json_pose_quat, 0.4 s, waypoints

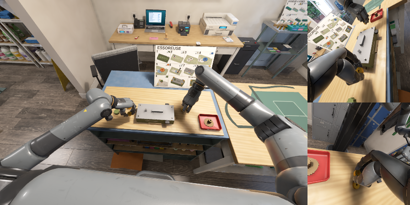R 518 -164 80, 0 0 -100, -80 60 0, 17, tips 16 29 124, 25 62 125, 6 63 124, -13 41 58. L 443 185 89, -1 0 -100, -66 75 0, 17, tips 17 -30 123, 25 -63 125, 6 -64 124, -13 -41 58. Base. Head 6 53. Camera 123 9 643, 60 6 -80, 10 -99 0
{"right": {"position": [0.518, -0.164, 0.080], "rotation": [0.001, -0.447, 0.894, 0.000], "gripper": 0.017, "thumb": [0.016, 0.029, 0.124], "index": [0.025, 0.062, 0.125], "middle": [0.006, 0.063, 0.124], "ring": [-0.013, 0.041, 0.058]}, "left": {"position": [0.443, 0.185, 0.089], "rotation": [0.004, 0.352, -0.936, 0.001], "gripper": 0.017, "thumb": [0.017, -0.030, 0.123], "index": [0.025, -0.063, 0.125], "middle": [0.006, -0.064, 0.124], "ring": [-0.013, -0.041, 0.058]}, "base": [0.000, 0.000, 0.000], "head": [0.105, 0.927]}

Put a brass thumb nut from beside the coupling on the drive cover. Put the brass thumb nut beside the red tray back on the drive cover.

{"right": {"position": [0.484, -0.113, 0.096], "rotation": [0.000, -0.735, 0.678, -0.004], "gripper": 0.002, "thumb": [0.018, 0.046, 0.119], "index": [0.024, 0.053, 0.122], "middle": [0.006, 0.055, 0.122]}, "left": {"position": [0.444, 0.156, 0.105], "rotation": [0.001, 0.672, -0.741, 0.001], "gripper": 0.002, "thumb": [0.019, -0.046, 0.118], "index": [0.024, -0.054, 0.122], "middle": [0.006, -0.056, 0.121], "ring": [-0.013, -0.042, 0.057]}}
